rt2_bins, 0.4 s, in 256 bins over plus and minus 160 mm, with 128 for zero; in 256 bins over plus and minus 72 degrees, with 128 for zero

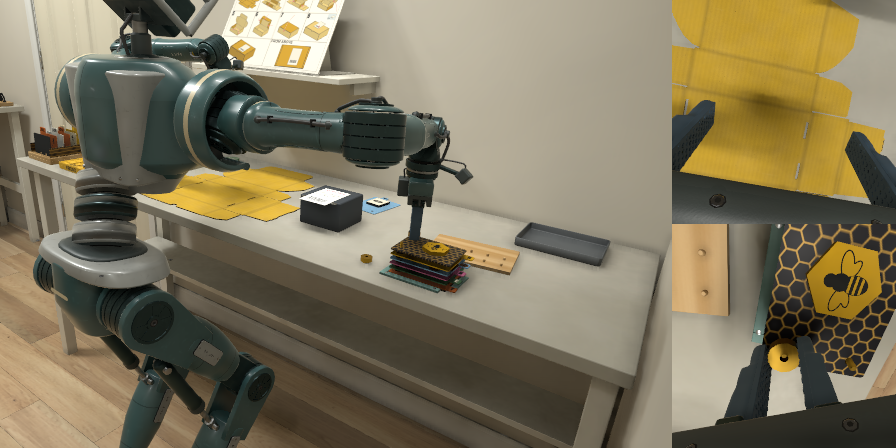R 326 -475 873, -1 0 -100, -88 -48 1, 23. L 400 139 1005, 38 1 -93, 3 -100 0, 110. Base. Camera -566 -916 1251, 76 55 -35, 60 -80 5

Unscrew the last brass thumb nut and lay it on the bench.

0 128 128 128 128 127 219 219 128 128 128 128 128 128 0 128 128 128
